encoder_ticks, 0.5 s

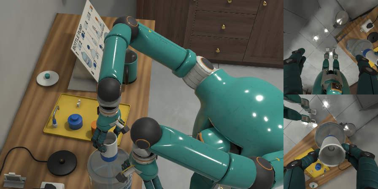R joints 129 70 -101 99 120 -86 38, 448 -211 343, 3 1 -100, 98 20 4, 49, tips 0 -32 144, 12 34 146, -12 34 146. L joints 125 31 -74 51 -70 111 -39, 507 32 443, 0 0 -100, 0 -100 0, 126, tips 0 75 145, 12 -74 147, -12 -74 147. Torso joints 482. Base. Camera 872 440 1364, -45 -53 -72, -79 62 4
3510,2846,894,3176,3416,1074,2477,49,0,-32,144,12,34,146,-12,34,146,3466,2406,1208,2624,1257,3307,1602,126,0,75,145,12,-74,147,-12,-74,147,482,0,0,2048

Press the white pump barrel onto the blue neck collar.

3508,2841,891,3174,3416,1075,2498,34,0,5,129,12,3,137,-12,3,137,3463,2404,1207,2622,1257,3306,1600,126,0,75,145,12,-74,147,-12,-74,147,483,0,0,2048
